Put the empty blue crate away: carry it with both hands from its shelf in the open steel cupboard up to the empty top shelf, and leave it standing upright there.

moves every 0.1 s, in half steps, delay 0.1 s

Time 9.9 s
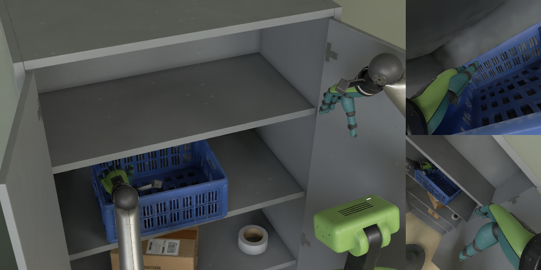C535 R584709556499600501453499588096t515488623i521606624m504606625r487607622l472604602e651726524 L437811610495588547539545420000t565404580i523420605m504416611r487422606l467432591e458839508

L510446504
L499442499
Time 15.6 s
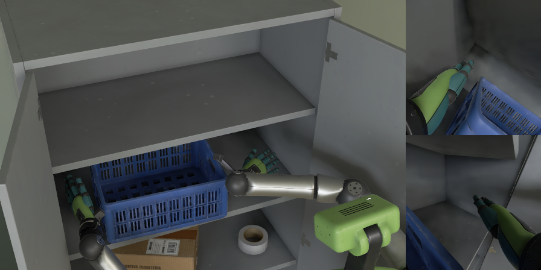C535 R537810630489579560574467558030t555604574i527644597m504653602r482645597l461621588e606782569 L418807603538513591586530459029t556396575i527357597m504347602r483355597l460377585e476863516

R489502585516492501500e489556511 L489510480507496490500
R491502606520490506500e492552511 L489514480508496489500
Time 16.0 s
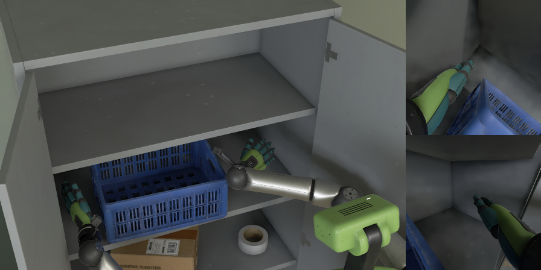C535 R535810647483572567572462558030t555604574i527644597m504653602r483645597l461621588e605790570 L416809599537506593589526463029t556396575i527357597m504347602r483355597l460377585e478866515

R486492579526484523500l500499500 L506514497506504486500
R480496562523484525500 L510512510503506486500
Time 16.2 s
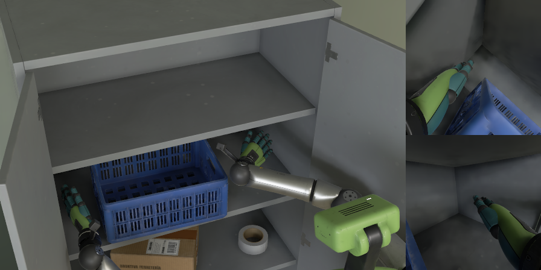C535 R533808657474564572571462559030t555604574i527644597m504653602r483645597l461621588e605794572 L416810598538502593590522463029t556396575i527357597m504347602r483355597l460377585e479868515

R476500550520482528500 L514510520501510487500
R469506537517482531500l499504495 L514508525500512492500
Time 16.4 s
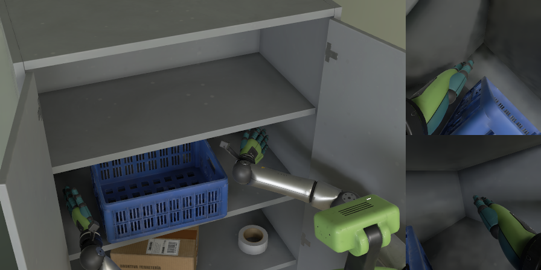C535 R531807663464556575571464561030t555604574i527644597m504653602r483645597l461619590e605796572 L417811600540499592590518461029t556396575i527357597m504347602r483355597l460377585e480868516

R465510527514482531500 L511508528499514493500
R459516516510480532500e496536501 L510506530499514493500
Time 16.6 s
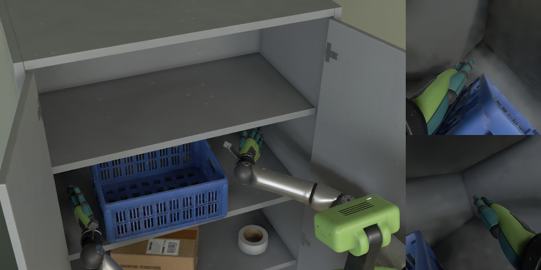C535 R527808667454547575571468563030t555604574i527644597m504653602r483645597l461619590e605799573 L419812602545498590589515456029t556396575i527357597m504347602r483355597l460377585e481868517

R458518509507480532500 L509504531499514496500
R459520499502480533500 L509504531499516496500
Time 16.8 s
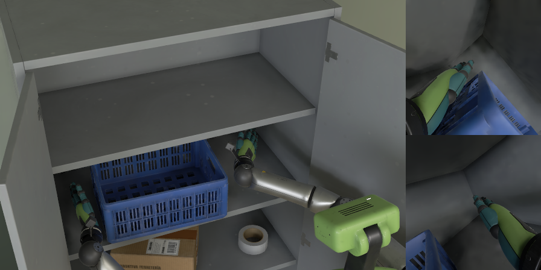C535 R522810668443538573569475568030t555604574i527644597m504653602r483645597l461621588e605803573 L420813606549497587586512451029t556396575i527357597m504347602r483355597l460377585e480866518

R459520490500478531500 L507504530499514496500
R460520486496478530500 L507504530497514497500
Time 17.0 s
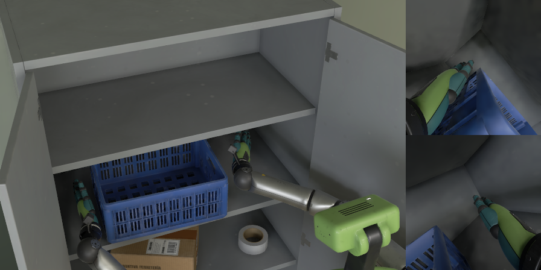C535 R517811668433531568566482573030t555604574i527644597m504653602r483645597l461621588e604806573 L421813609555497584584511446029t556396575i527357597m504347602r483355597l460377585e479864520

R460520480494476528500 L506502528497514497500
R460518472493476527500 L503502528497516497500
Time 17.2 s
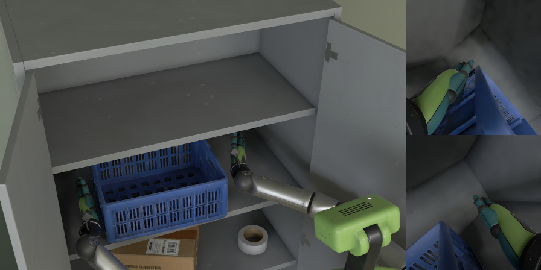C535 R513813666425524562561491578030t555604574i527644597m504653602r483645597l461621588e605808573 L422814612559497581581509442029t556396575i527357597m504347602r483355597l460377585e478862522

R465516470489476526500 L506502528499516499500
R466514466487476524500 L504502527499514499500
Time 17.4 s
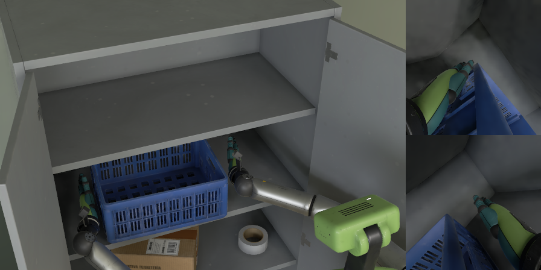C535 R508815662418518554554499584030t555604574i527644597m504653602r483645597l461621588e606811574 L423814615564497577577508436029t556396575i527357597m504347602r483355597l460377585e476858524

R466510461489474523500 L503502523500512497500
R463506461490472516500e516506507 L506502514499508499500
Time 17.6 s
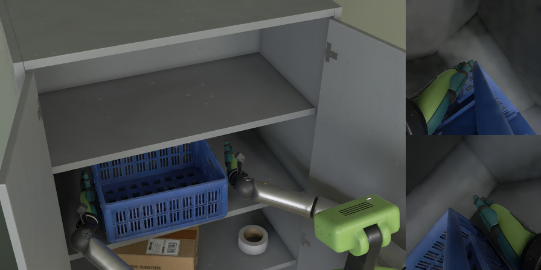C535 R504816658412513545546507588030t555604574i527644597m504653602r483645597l461621588e608813575 L424814618568497573573507433029t556396575i527357597m504347602r483355597l460377585e475855526

R459500465494470509500e506498503 L507500507
R456496462499468504500e500502500 L506500503
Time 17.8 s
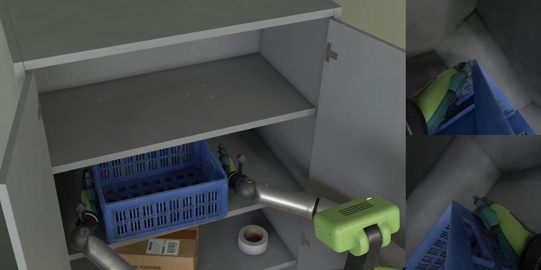C535 R500817654407510535536513593030t555604574i527644597m504653602r483645597l461621588e610814575 L424814619570497572572507431029t556396575i527357597m504347602r483355597l460377585e474853527

R462496465500472503500e497514497 L508502503
R470496473500482503500 L514500506
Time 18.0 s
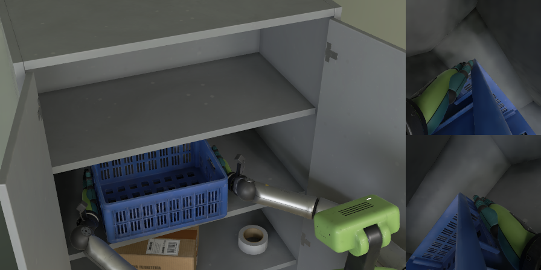C535 R495816649403508524525513596030t555604574i527644597m504653602r483645597l461621588e610814575 L425814619569497572572507431029t556396575i527357597m504347602r483355597l460377585e475853527

R474498483500490503500 L518500504
R477500489 L517500506
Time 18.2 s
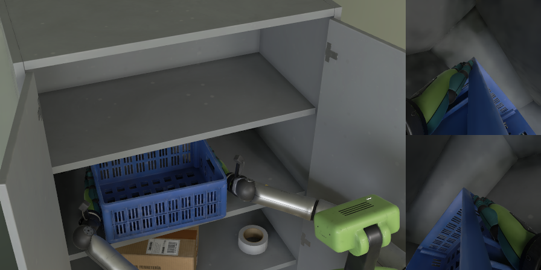C535 R492816647402507518519513597030t555604574i527644597m504653602r483645597l461621588e609816575 L426814620569497572572506431029t555396575i527357597m504347602r483355597l460377585e475854527

R477500489t499500500 L520500508t501500500
Rt499500501 L521500510
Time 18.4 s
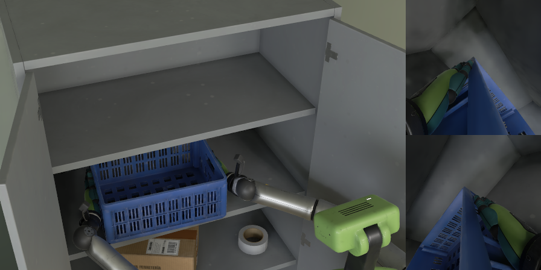C535 R492816647402507516517514598029t555605573i527644596m504653602r483645597l461621588e609816575 L427814619569496572572506431029t554396574i527356597m504346602r483355597l460377585e476855527

hold
R479500487 Lt502501500
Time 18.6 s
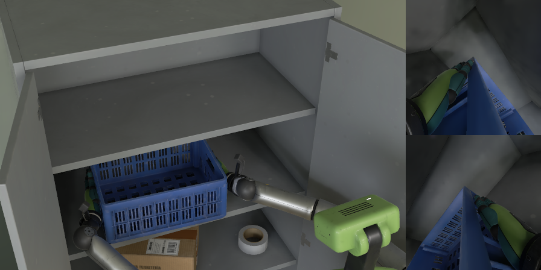C535 R492816647401507515516514598029t553605573i527645596m505654601r483645597l461621588e609816575 L427814619569495572572506431029t555396574i527356596m504346601r483355597l460377585e476855527

Rt501499502l500499500 Lt502501501
R479498487t502498502i500498502 L517500508i500501501m501501502
R474488486501504499500l500502498 L517490503500498503500
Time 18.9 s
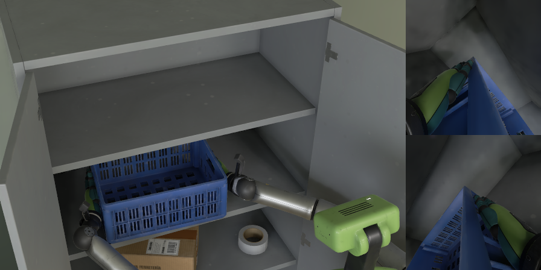C535 R492816647401507515516514598029t554605573i527645595m505654601r483645597l461621588e609816575 L427814619570495572572506431029t555395574i527356596m504346601r483355597l460377585e476855527

R470476482501500499500t502498502i500497503m500499501l499502497 L516480496500496503500
R465464473501498499500l499503497 L514472483500492503500
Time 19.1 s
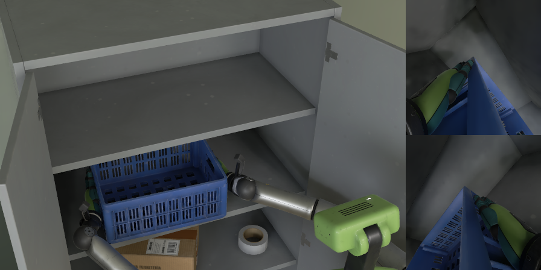C535 R492815647401507515516514598029t553605574i527644596m504654601r483645597l461620589e609816575 L427813619569495572572506431030t555396574i527356596m504345601r482355597l460377585e476855527

R462462465503496497500l499502497 L511472469499490504500i500502502
R456464459503494497500t504497502l500501499 L510474459499490504500t502502501
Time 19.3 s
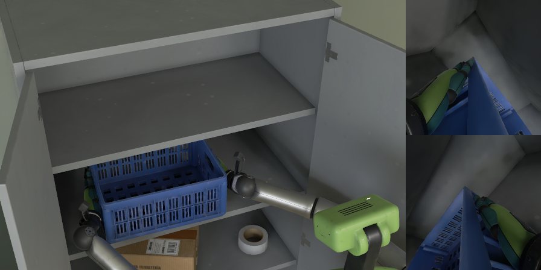C535 R490812646401506512513514598029t553605574i526644595m504654601r483645597l460622586e608814575 L426811617567494574574505433030t555396574i527356596m504345601r482355597l460377585e476856526

R453468454503492494500i500497504 L508476452500488503500
R455470452503492494500t505497502i501497504e470464485 L508480452500488503500t503502501m500502501
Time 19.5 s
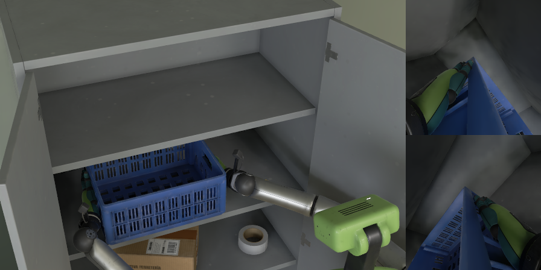C535 R488809643401506509509513599029t553605574i526644595m504654601r483645597l460623585e608812574 L425808612565494576576505436029t554396574i527356596m505346601r483355597l460377585e476858523

R457474455503494494500m500499502 L510484459499490504500t503502501m499502501
R466482466t506496503 L514490480t505502501i499502502m499502501
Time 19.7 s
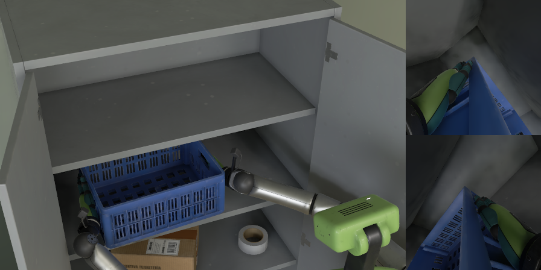C535 R486807640400506504505513599029t553605574i526644596m504654601r483645597l460623585e607809574 L424806605561493579580505440029t553396574i527357596m506346602r483355597l460377585e476861520

Ri501496504 Lt503501501m498501500
Rt506496502m500497503l500500499 L518498510t504502500i499502502m499502501
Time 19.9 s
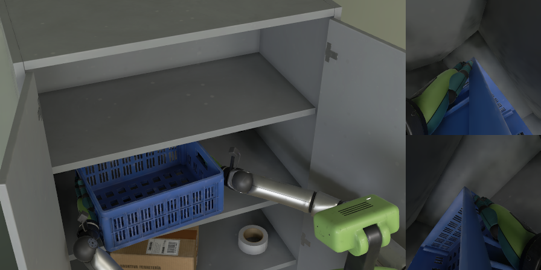C535 R484805637400507502503513599029t553605574i526644596m504654602r483645597l460623585e606807574 L423805602559493581581506442029t554396575i527357597m505346602r483355597l460377585e476862518

Rm501496504 Lt503502500i500501502m500501499
Rm501497503l500500499 Lm500501500
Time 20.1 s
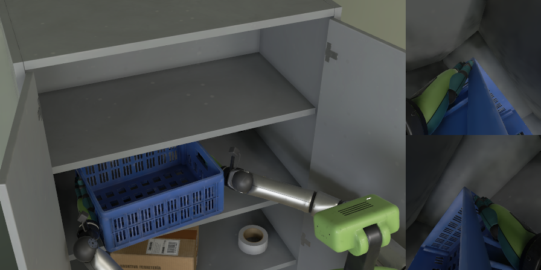C535 R484805638400507502503513599029t553604575i527644596m504653602r483645597l460623585e606807574 L424805602559493581581506442029t555396575i526357597m504347602r483355597l460377585e476862518

Rt505497502m500500499 L518498510497500503500t503501500m499499497
Rt506497502l500500501 Lm498500497
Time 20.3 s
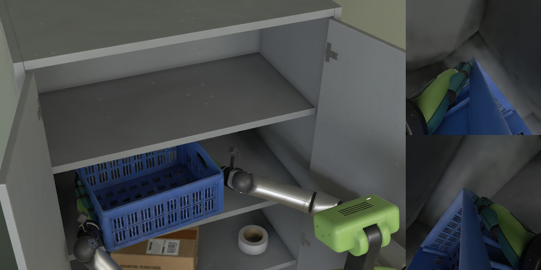C535 R484805638400507502503513599029t553604575i527643597m505653603r483645597l460623585e606807574 L423805601558493581581506442029t553396574i527357597m506346602r483355597l460377585e476862518

R476488473503502494500 L518496499497500503500i499501501m498498495
R472482461501500493500t506497501 L517494483496498501500t504502501m498497494
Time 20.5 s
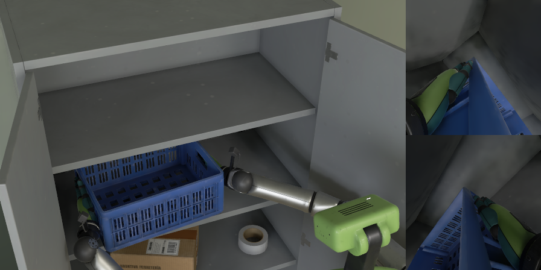C535 R484805638400507502503513599029t554604575i527643597m505653602r483645597l460623584e606807574 L423805601558492581581505442029t554396574i527357597m505346601r483355597l460377585e476862518

R469474446501498490500t507496501i500497504 L514490466496496499500t504502501m499499498
R466470438501498487500m500499502l500500499 L513486456494494497500t504502501m500500502
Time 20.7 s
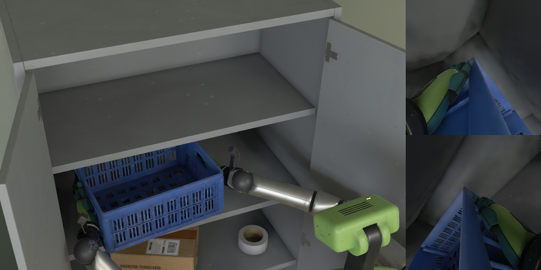C535 R484804636400508501502513599029t554604575i527643596m504653602r483645597l460623585e607806574 L423804599558492581582504443030t555396574i527356597m504345598r482355597l460377585e476863517

R466464427500498486500m500499502e484454487 L514484443494494494500m501501503
R466458415499496484500m500499501l500500499e486444486 L517480429494494494500i500502502m501503504
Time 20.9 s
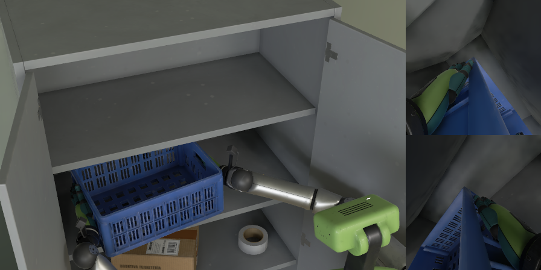C535 R483802632400510499501514599029t554604574i527644596m505653601r483645597l460623586e608803574 L423804595556491582583502444031t556396574i527356596m503344597r482355597l460377585e476865514

R470454403499496482500t508496502m500500501e487440484 L519478418491494492500
R477452393498498479500i499497503e490438482 L522478412490496490500
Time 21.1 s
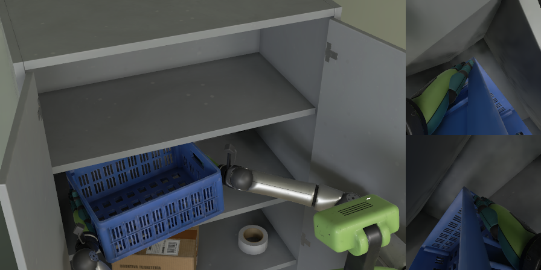C535 R481798624401514496498515599030t555604574i528644596m505654602r483645597l460623585e608798574 L423802585553489584584497446031t557396574i526356596m504345600r482355597l460377585e476866510

R488456387496502479500t505496502m499499501e493436482 L529478416489500489500m500501502
R497460387494506477500t503497502e493436479 L535478422487504487500m500500501
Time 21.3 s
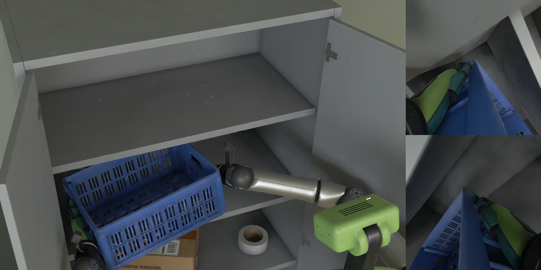C535 R480793615402520494498517598030t556604574i527644597m505654602r483645597l460623585e610793574 L423800574551488585585491448030t557396574i526356596m504346601r482355597l460377585e475868505

R505464387491508477500i499496504e493428473 L539478426486508489500m500501502
R512468388491512477500t507496501e494412463 L542480432484512490500t501501501
